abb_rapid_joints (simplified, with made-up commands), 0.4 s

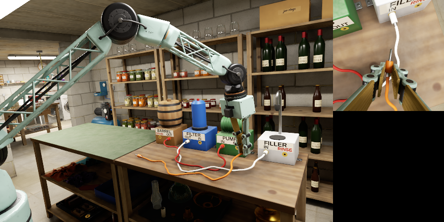R joints 39 48 73 2 50 -15, 804 -622 904, 14 -7 -99, -44 -90 1, 16. Torso joints 16. Base. Camera -120 -923 1263, 78 60 -17, 60 -80 -8
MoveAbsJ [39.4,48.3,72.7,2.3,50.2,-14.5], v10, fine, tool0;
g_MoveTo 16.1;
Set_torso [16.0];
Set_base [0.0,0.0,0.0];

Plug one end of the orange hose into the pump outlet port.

MoveAbsJ [36.6,49.1,72.4,5.4,50.7,-30.3], v200, fine, tool0;
g_MoveTo 0.3;
